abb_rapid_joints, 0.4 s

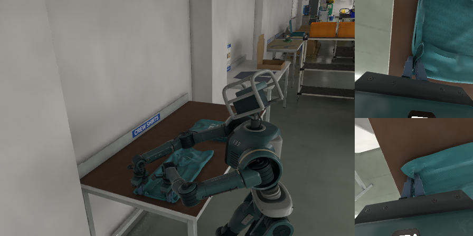R joints 76 6 -86 37 -107 81 58, 623 -130 817, 5 -10 -99, -44 -89 7, 6. L joints 72 6 -91 79 -107 77 48, 457 -58 816, 4 -11 -99, -43 -90 8, 9. Torso joints 379. Base. Camera 346 1311 1829, 3 -93 -37, -100 -2 -5
T_ROB_R: MoveAbsJ [75.6,6.3,-85.8,36.8,-107.3,80.9,58.1], vmax, fine, tool0;
T_ROB_R: g_MoveTo 6.0;
T_ROB_L: MoveAbsJ [72.4,6.4,-91.0,78.9,-107.2,77.2,48.1], vmax, fine, tool0;
T_ROB_L: g_MoveTo 8.6;
Set_torso [379.2];
Set_base [0.0,0.0,0.0];

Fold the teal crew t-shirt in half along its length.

T_ROB_R: MoveAbsJ [76.5,7.6,-85.7,38.9,-106.9,82.7,58.7], vmax, fine, tool0;
T_ROB_R: g_MoveTo 0.0;
T_ROB_L: MoveAbsJ [73.2,6.4,-90.5,79.7,-106.6,78.2,48.6], vmax, fine, tool0;
T_ROB_L: g_MoveTo 8.0;
Set_base [0.0,-0.1,0.0];
